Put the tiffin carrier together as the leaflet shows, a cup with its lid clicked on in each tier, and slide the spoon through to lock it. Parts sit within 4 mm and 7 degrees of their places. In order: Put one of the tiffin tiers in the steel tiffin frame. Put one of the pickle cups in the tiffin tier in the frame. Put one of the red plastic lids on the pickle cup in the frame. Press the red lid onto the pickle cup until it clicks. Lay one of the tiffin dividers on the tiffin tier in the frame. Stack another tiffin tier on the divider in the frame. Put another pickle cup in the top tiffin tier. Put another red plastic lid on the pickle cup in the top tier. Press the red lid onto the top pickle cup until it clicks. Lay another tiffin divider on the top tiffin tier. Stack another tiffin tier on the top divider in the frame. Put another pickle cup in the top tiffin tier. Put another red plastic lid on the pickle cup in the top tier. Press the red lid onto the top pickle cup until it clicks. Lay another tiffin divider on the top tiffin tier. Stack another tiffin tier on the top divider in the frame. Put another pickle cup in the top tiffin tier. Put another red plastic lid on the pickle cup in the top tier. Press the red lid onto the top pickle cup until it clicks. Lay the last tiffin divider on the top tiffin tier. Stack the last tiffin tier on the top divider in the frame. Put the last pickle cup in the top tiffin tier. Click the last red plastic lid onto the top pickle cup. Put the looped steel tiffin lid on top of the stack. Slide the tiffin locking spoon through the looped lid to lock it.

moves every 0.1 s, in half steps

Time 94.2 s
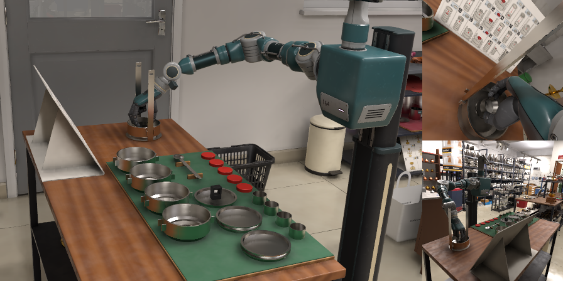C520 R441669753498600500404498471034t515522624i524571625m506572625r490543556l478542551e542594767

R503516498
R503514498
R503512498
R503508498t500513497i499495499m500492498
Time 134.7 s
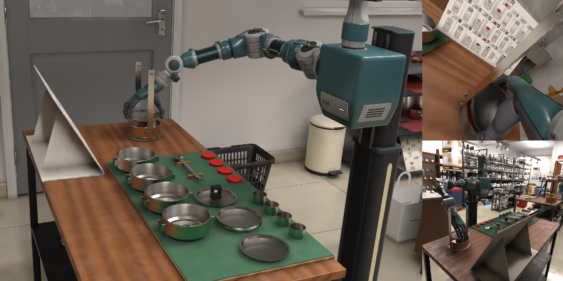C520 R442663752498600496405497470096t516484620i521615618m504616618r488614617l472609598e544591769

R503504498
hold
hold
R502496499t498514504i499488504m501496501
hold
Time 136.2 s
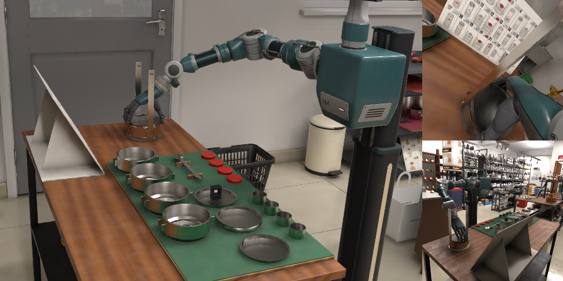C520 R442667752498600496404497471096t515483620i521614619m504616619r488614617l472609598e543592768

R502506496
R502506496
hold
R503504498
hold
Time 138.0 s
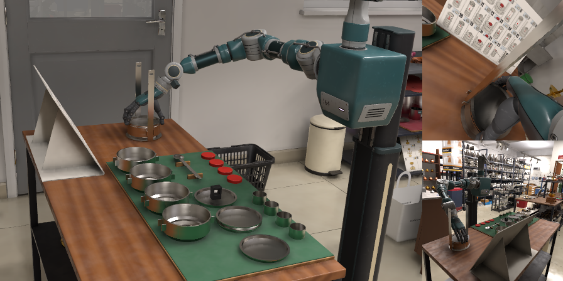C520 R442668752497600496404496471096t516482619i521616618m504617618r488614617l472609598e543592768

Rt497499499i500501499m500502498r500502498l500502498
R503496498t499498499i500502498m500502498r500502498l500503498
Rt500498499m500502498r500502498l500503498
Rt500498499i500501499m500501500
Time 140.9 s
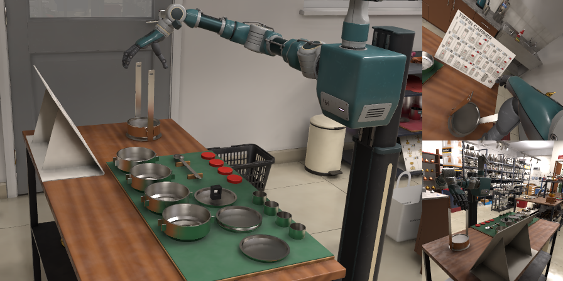C520 R442612751498600497405497470096t515474615i521620616m504620616r487621613l471617592e545587769

R517442442500488500500t500497498i500503498l500502498
R524470414500484500500i500501499
R528488398500480500500
R530498390500478500500
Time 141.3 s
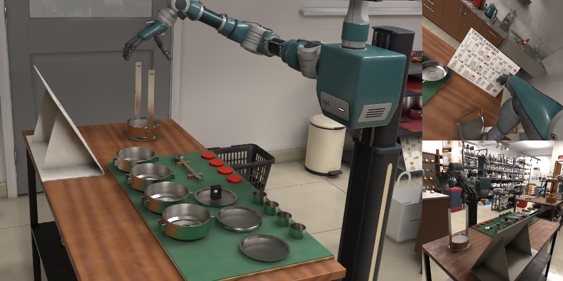C520 R447605735498600497408497460096t515471613i521622614m504623615r487624611l471619590e542588768

R530500390498478501500
R530504390498478501500
R531506391498478501500
R529512391500480500500
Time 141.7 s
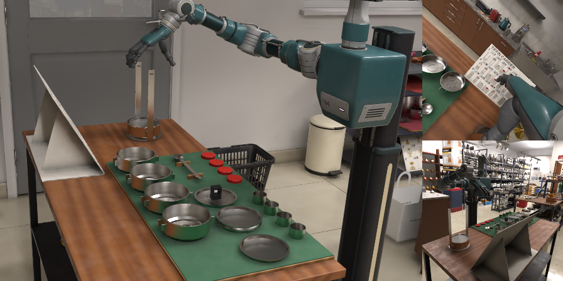C520 R453606712498600496416496446096t515471613i521622614m504623615r487624611l471619590e539589766

R530520392500480500500e475508485
R530526392498478501500e475508485
R529528395498478501500e472512479
R529530395500480500500e462516471
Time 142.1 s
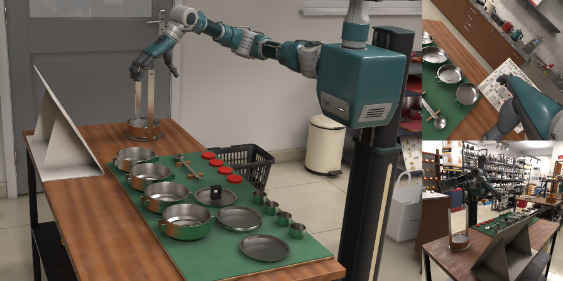C520 R458611689498600496425496434096t515471613i521622614m504623615r487624611l471619590e533592761

R529532395500480500500
R529532395498480501500
R530532397498480501500
R530532397498480501500
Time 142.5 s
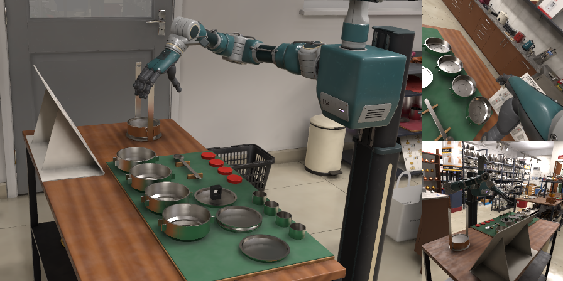C520 R464618667498600496436495423096t515471613i521622614m504623615r487624611l471619590e524596753

R529532395500478500500
R529532395500478500500
R529532395499480503500
R530532397499480503500
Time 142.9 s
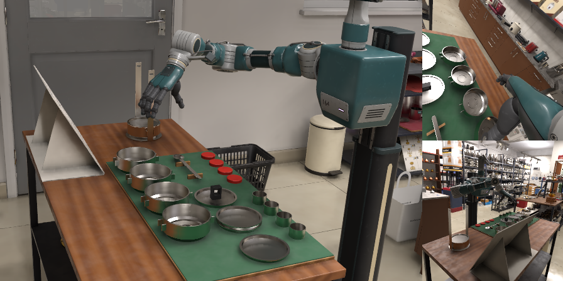C520 R470625645499600495449495414096t515471613i521622614m504623615r487624611l471619590e514602740

R532532396498480501500e463522429
R529532395500480500500e465522425
R529532395498480501500e469520423
R529532395498480501500
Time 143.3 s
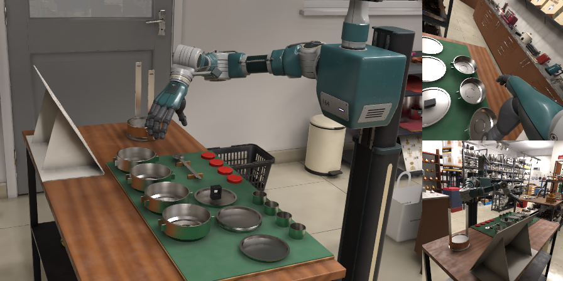C520 R476632623499600495462495408096t515471613i521622614m504623615r487624611l471619590e507606724

R530530397499480503500
R530532397501480502500
R530532397498480501500
R530532397498480501500
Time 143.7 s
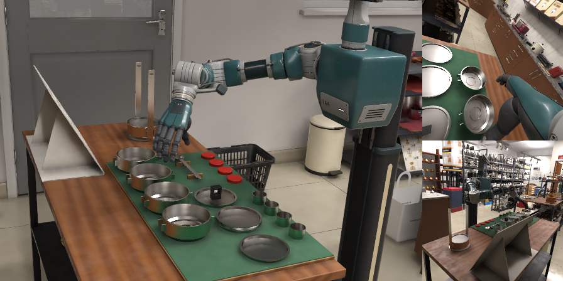C520 R482639601500600495476495403096t515471613i521622614m504623615r487624611l471619590e503611705

R530532397498480501500
R529532395499480503500
R528534398499480503500e507508405
R525542411499482503500e512508417
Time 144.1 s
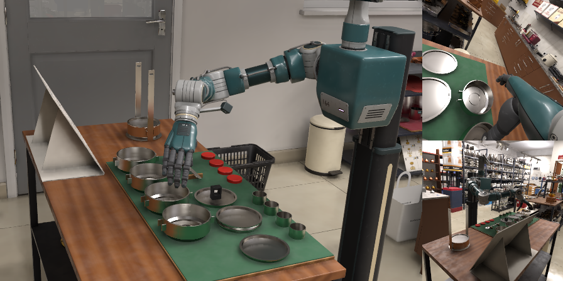C520 R487647579500600495491495401096t515471613i521622614m504623615r487624611l471619590e503614685

R521550430500486500500
R514554457500492500500
R507550477498496501500
R505534493
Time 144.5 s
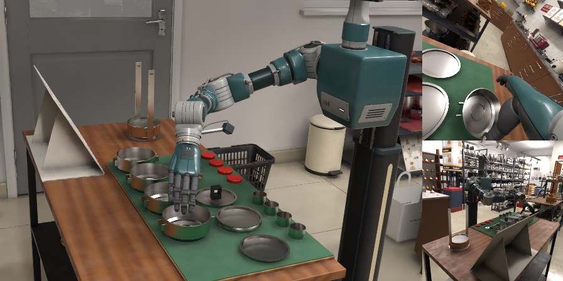C520 R490657568500600495498495400096t515471613i521622614m504623615r487624611l471619590e506617675

R503518498
hold
hold
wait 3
R502500499
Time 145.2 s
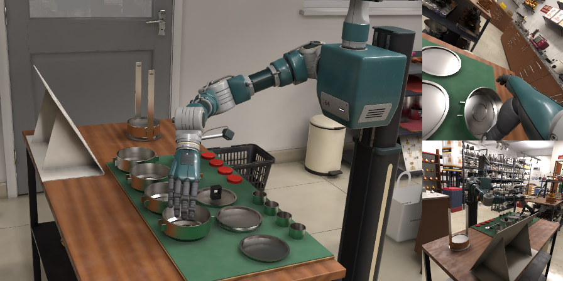C520 R490660568500600494498494400096t515471613i521622614m504623615r487624611l471619590e507619675

hold
R503500501
hold
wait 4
R503512501
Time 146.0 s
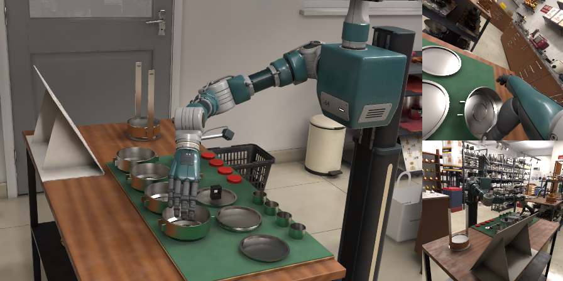C520 R490660568500600494498494400096t515471613i521622614m504623615r487624611l471619590e507619675

R503524501
R503530501
R504528500
R504526500
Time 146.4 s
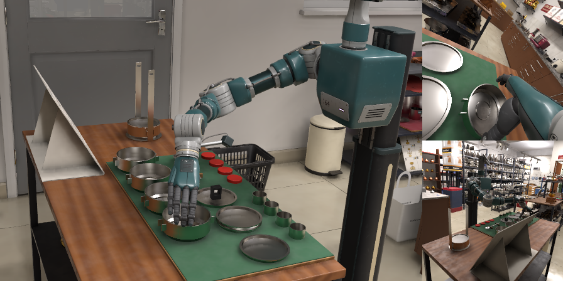C520 R490666569500600495498495400096t515471613i521622614m504623615r487624611l471619590e508622675

R502522499
R502512499
hold
R504500500
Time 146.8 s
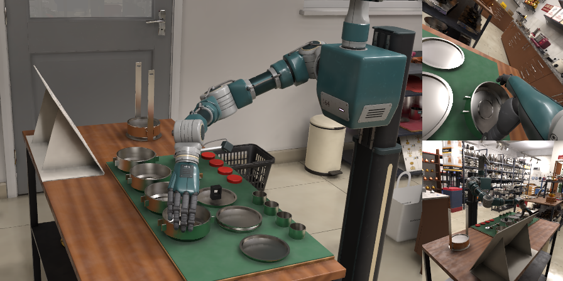C520 R490669569500600494498494400096t515471613i521622614m504623615r487624611l471619590e509623675

Rt500505503i500494504m500494504r500495504l501494505
Rt500511507i500488508m500489508r500489508l501489509
Rt500511507i500488508m500488508r500488508l500489509
Rt500504503i500497502m500501499r500495503l500498502
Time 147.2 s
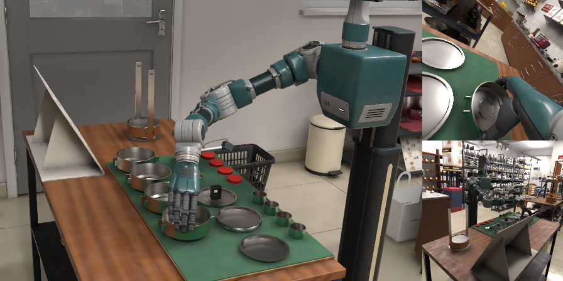C520 R490668569500600494498494400096t515476617i521616619m504615621r487614618l472609599e509623675

Rt500502500i499498499m500502497
Rt500504500
Rt500510503i500492503m500494502r500498501l500496503
Ri500491504m500493503
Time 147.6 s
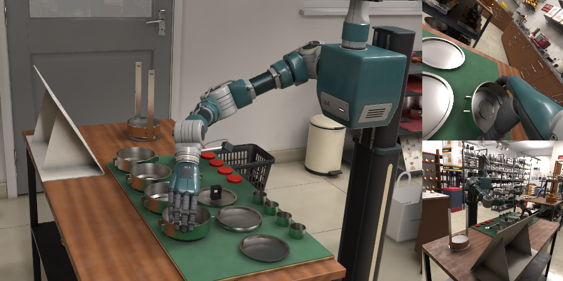C520 R490669569500600494498494400096t515479618i521615618m504616619r487613618l472610599e509623675

Rt500509504i500491505
Rt500510504i500491504r500498501
Rt499511504
Rt499512504i499490504r500498501
Rt499513504i499489504m500494502r501497501
R502502499
Rt499514504i499487504m500493502r501496501
Rt498515504i499486504
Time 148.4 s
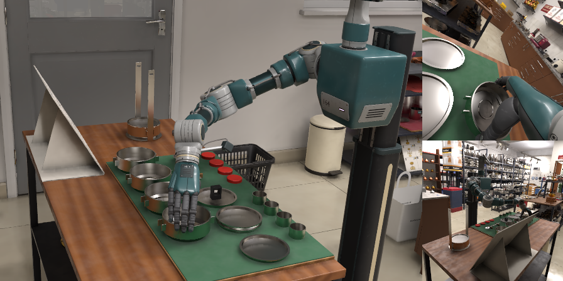C520 R490669569500600494498494400096t516481619i521614619m504614621r487612619l472606601e509623675

Rt498516504
Rt498517505i499486505m500492502
R502498499t498518505
R502480499t498519505i499485505r500496501
R503454501t498521505i499484505
R500418507
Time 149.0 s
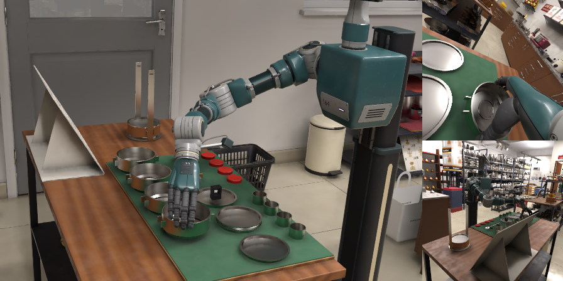C520 R490665569500600494498494400096t515481619i521614620m504614621r487612619l472606601e508622675

R498400520500504500500t498522505i499483505m501491502e478454518
R491408547500512500500e475456545
R483426575500518500500e479466570
R477444595500522500500r501495502
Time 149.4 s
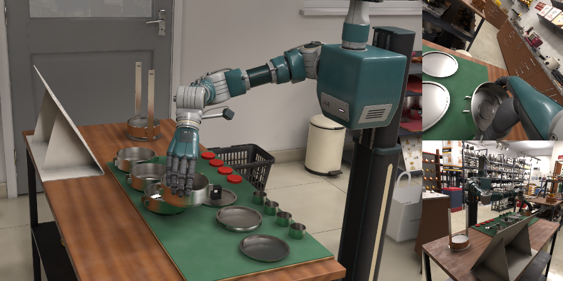C520 R488646578499600494491494401096t515481619i521614620m504614621r487612619l472606601e503613685

R476454602500524500500
R477462604500524500500
R476462602500524500500t497521505r501494502
R475462603502524499500
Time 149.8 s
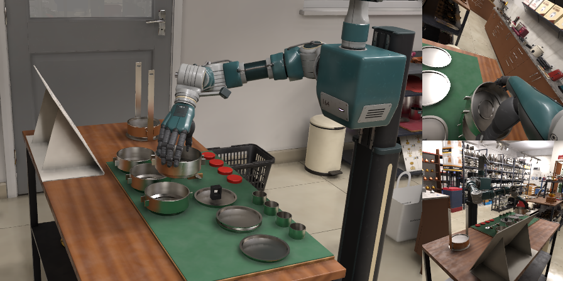C520 R482638600498600494473494404096t515481619i521614620m504614621r487612619l472606601e503610706

R475460603502526499500
R475460603502526499500e518474587
R475460603500524500500e524470588
R476460605500524500500
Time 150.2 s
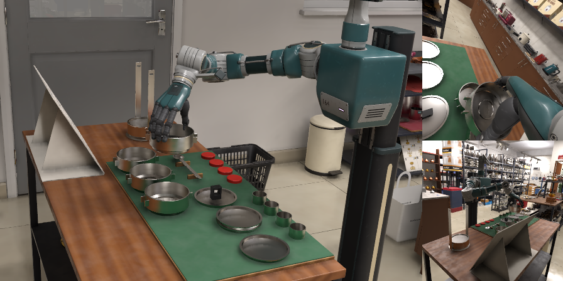C520 R476629623497600494456494410096t515481619i521614620m504614621r487612619l472606601e506605724

R477462604502524499500
R476462602502524499500t498520505r501493502
R475460603501526502500
R476460605501526502500
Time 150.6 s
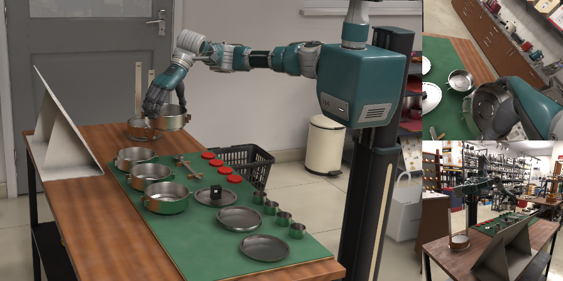C520 R470622645496600495440494420096t515481619i521613620m504614621r487611619l472606601e514600740

R477460604502524499500
R475460603502524499500
R475460603500524500500
R475460603500524500500
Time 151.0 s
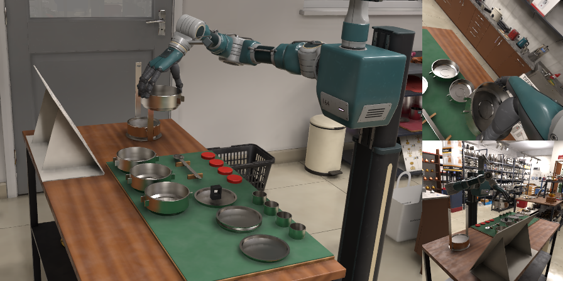C520 R464613667496600496427494432096t515481619i521613620m504614621r487611619l472606601e523595753

R476460602503526501500
R476462602503526501500
R477460604500524500500
R477462606500524500500t497519504r501492503
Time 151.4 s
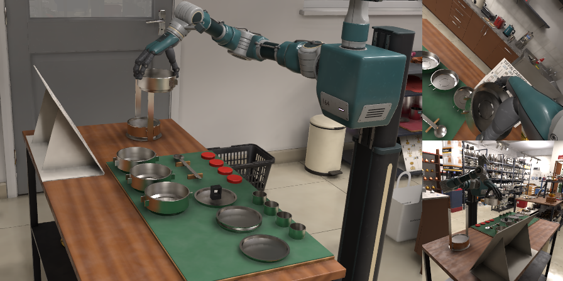C520 R458606690495600497416494447096t515481619i521613620m504614621r487611619l472606601e532591761

R474464606501526502500
R474472606501526502500
R475476607500526500500r501490503
R475484607502526499500
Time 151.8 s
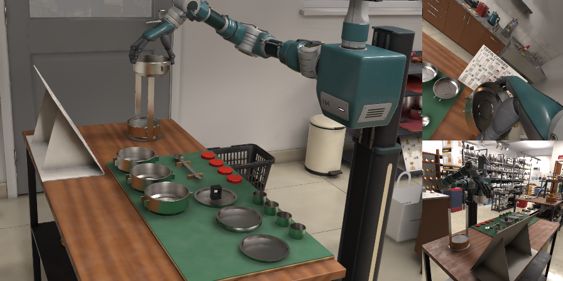C520 R452600713494600497407494463096t515481619i521613620m504614621r487611620l472606601e538589765

R475492607503526501500
R476496609501526502500
R476496609501526502500
R477496604501526502500
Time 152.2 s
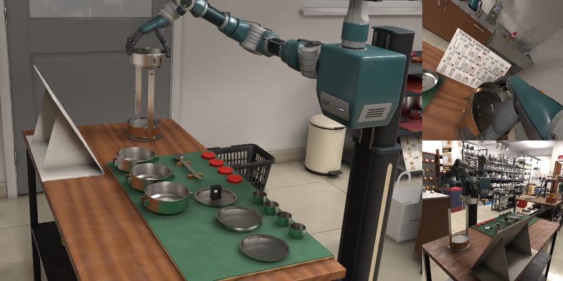C520 R446599736494600499402494482096t515481619i521613620m504614621r487611620l472606601e542588768

R478500594500524500500
R486512571502518499500
R490524543503510501500t497517504
R498524520
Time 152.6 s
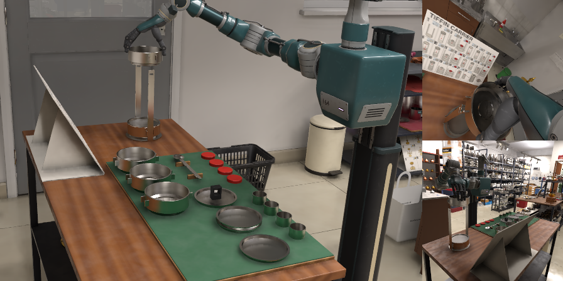C520 R441602752494600500400494495096t515481619i521613620m504614621r487611620l472606601e543587768

R503514505501502502500
R503504498
hold
hold
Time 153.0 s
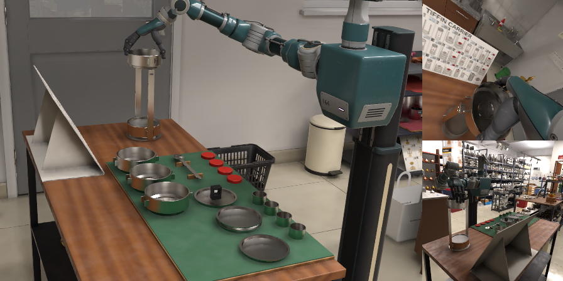C520 R441604753494600500400494496096t515481619i521613620m504614621r487611620l472606601e544587769

hold
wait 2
R503494498
R505494497
hold
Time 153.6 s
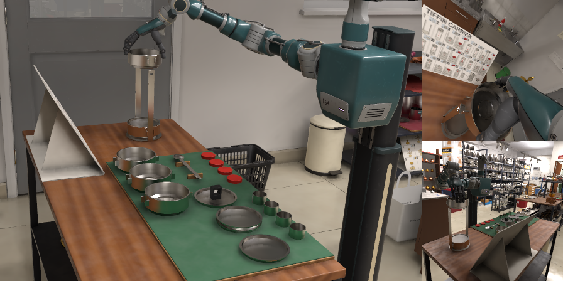C520 R441604753494600500400494496096t515481619i521613620m504614621r487611620l472606601e544587769

hold
hold
Rt497517504i498483505m500491502r501489503
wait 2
R503498498
R502502496
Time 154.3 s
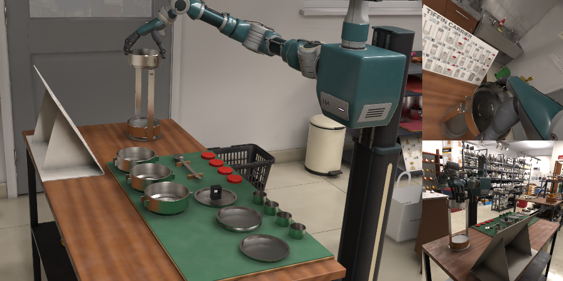C520 R441604753494600500400494496096t515481619i521613620m504614621r487611620l472606601e544587769

R504506495
R505508497
R503508498
R503510498
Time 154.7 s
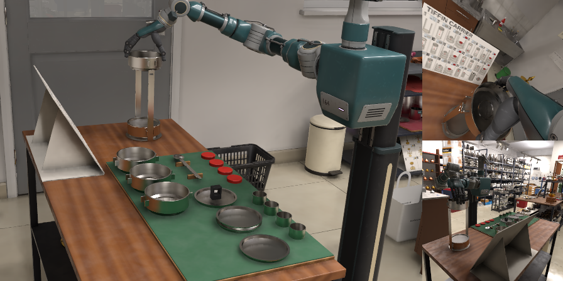C520 R441606752494600500400494496096t515481619i521613620m504614621r487611620l472606601e545587769

R503510498
R503508498
R503506498
R503508498
